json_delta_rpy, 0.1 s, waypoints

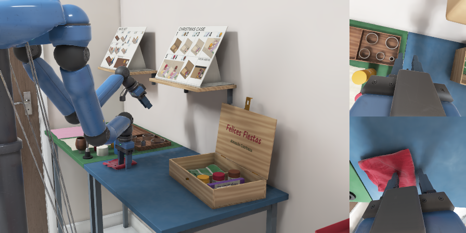R 461 104 15, 0 7 -100, 4 -100 -7, 53. L 685 224 259, 61 -8 -79, -13 -99 0, 26. Base. Camera -521 -1535 662, 60 77 -21, 78 -62 -1

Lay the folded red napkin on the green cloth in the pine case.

{"right": {"position": {"x": -0.4, "y": 16.0, "z": -4.5}, "rotation": {"roll": 1.1, "pitch": 0.0, "yaw": 0.4}, "grip": 0.14}, "left": {"position": {"x": 1.1, "y": 0.8, "z": -2.2}, "rotation": {"roll": 0.0, "pitch": 0.3, "yaw": 0.0}}, "base": {"forward": 0.0, "left": -0.1, "turn_left": 0.0}}
